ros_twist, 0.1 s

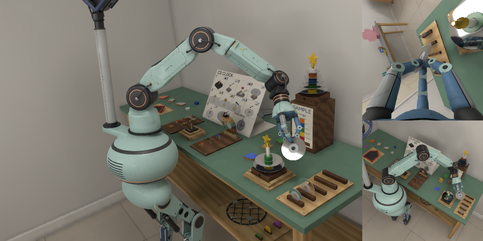R 129 -639 168, -56 -50 -66, 76 1 -65, 0, tips 0 -8 146, 6 4 146, -6 4 146. Base. Camera -850 -1127 742, 62 68 -39, 68 -71 -15

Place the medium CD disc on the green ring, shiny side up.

twist: {linear: {x: 0.034, y: 0.121, z: 0.062}, angular: {x: -0.07, y: 0.86, z: 0.42}}
gripper: {position: 0.002}
thumb: {thumb_x: 0.000, thumb_y: 0.000, thumb_z: 0.000}
index: {index_x: 0.000, index_y: 0.000, index_z: 0.000}
middle: {middle_x: 0.000, middle_y: 0.000, middle_z: 0.000}
cmd_vel: {linear: {x: 0.000, y: 0.000}, angular: {z: 0.00}}
